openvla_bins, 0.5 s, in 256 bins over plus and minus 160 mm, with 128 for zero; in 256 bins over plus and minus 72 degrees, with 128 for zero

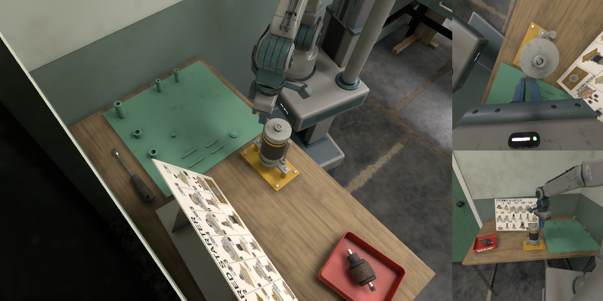R 102 -90 905, -1 52 85, -32 81 -50, 9. Camera 910, 1 -52 -86

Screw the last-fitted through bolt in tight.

132 125 130 127 180 214 0
